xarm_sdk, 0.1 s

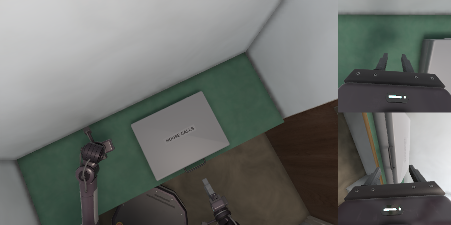R 417 -132 927, 58 69 -42, 27 32 91, 80. L 388 347 944, 13 12 -98, 70 -71 0, 39. Base. Camera 450 61 2110, 16 7 -98, 40 -91 0
right.set_servo_cartesian([417.1, -131.5, 927.0, 115.0, -0.1, 139.9])
right.set_gripper_position(619)
left.set_servo_cartesian([388.1, 347.1, 943.7, 179.9, -10.2, 44.8])
left.set_gripper_position(300)
base.move(0.0, 0.0, 0.0)

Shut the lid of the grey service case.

right.set_servo_cartesian([417.3, -130.3, 925.4, 115.0, -0.1, 139.9])
left.set_servo_cartesian([387.8, 347.1, 943.7, 179.8, -10.2, 44.8])
base.move(0.1, -0.1, 0.0)
